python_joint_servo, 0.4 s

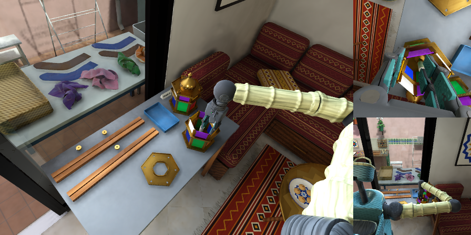R joints 110 85 63 125 -92 -84 -60, 538 -466 230, -1 0 -100, 99 15 -1, 39. Torso joints 759. Base. Camera 278 83 948, 42 -48 -77, -63 -76 13
arm.servo_j([1.926, 1.488, 1.098, 2.176, -1.613, -1.463, -1.039])
arm.gripper.move(0.039)
torso.move(0.759)
base.move(0.000, 0.000, 0.000)

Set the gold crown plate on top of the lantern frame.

arm.servo_j([1.858, 1.326, 1.089, 2.217, -1.637, -1.369, -0.895])
arm.gripper.move(0.054)
torso.move(0.758)
base.move(0.000, 0.000, -0.001)
